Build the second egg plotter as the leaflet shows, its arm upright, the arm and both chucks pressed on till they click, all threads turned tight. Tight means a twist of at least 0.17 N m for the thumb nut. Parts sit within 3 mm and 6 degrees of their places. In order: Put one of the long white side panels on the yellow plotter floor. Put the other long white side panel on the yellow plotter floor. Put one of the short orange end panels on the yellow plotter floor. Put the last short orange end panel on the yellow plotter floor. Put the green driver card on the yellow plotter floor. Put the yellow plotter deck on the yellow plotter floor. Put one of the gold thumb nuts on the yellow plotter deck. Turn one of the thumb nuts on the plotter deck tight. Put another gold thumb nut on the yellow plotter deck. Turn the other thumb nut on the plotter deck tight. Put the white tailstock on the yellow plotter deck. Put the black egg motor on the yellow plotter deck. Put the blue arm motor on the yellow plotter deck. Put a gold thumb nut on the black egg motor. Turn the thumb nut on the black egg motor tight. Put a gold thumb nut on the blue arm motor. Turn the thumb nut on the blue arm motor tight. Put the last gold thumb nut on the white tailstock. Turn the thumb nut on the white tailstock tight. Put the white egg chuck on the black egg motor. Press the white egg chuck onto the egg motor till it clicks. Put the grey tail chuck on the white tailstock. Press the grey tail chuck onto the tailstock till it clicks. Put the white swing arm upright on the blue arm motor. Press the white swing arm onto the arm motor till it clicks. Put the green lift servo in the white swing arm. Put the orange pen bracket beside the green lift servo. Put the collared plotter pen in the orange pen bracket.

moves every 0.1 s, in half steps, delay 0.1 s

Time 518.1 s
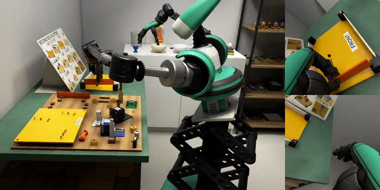C523 R513586660500600500404500529096t515488623i521606624m504606625r487607622l472604602e602579687 L449619583499600505496505400000t515460624i524447626m507446625r490457556l478458551e486574483

L500480500
L500484500
hold
hold
hold
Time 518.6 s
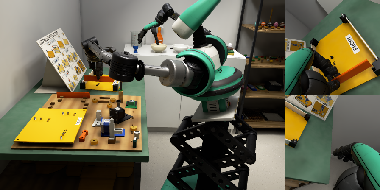C523 R513586660500600500404500529096t515488623i521606624m504606625r487607622l472604602e602579687 L449615583499600505496505400000t515460624i524447626m507446625r490457556l478458551e487573483

L500504500496502500500
L500508500494502501500
L502510499494504501500e497492511
L502510499495504503500
hold
Lt503481492m498510495
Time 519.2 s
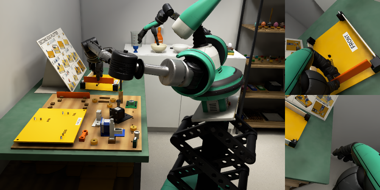C523 R513586660500600500404500529096t515488623i521606624m504606625r487607622l472604602e602579687 L449617582498600501494501400000t515460624i524447626m507446625r490457556l478458551e486571485

hold
hold
L500504500499500498500
L502508499
L503512501
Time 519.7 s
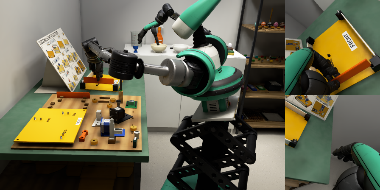C523 R513586660500600500404500529096t515488623i521606624m504606625r487607622l472604602e602579687 L449617582498600500493500400000t515460624i523447626m505447625r490457556l478458551e486572485

L500514500
L500514500
L500510500
hold
hold
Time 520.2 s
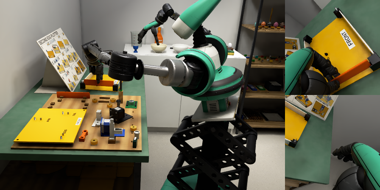C523 R513586660500600500404500529096t515488623i521606624m504606625r487607622l472604602e602579687 L449621582498600500493500400000t515460624i523447626m505447625r490457556l478458551e486573485

hold
L500504500
L500510500
L502518499
L502522499
